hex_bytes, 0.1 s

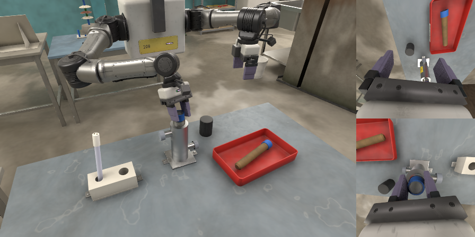R -1 422 609, 22 92 -32, -82 0 -57, 37. L 235 333 767, 0 100 0, 14 0 -99, 94. Camera 632, -1 58 81, 100 2 0

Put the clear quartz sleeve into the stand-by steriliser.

8008008008008008007C580080080080080080000F
